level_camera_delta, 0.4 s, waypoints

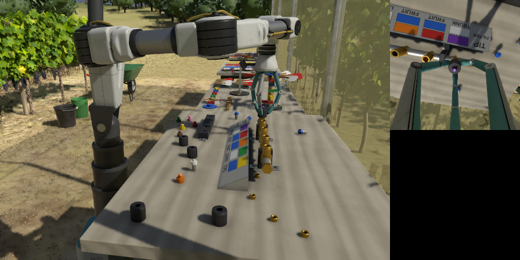R 247 290 1092, 0 100 0, 47 0 88, 25, tips 0 -20 199, 16 10 199, -16 10 199. Base. Camera 387, 0 31 95, 100 0 0

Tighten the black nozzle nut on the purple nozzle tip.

R500498499500469500505t500496500i503501500m497501500 B500501500
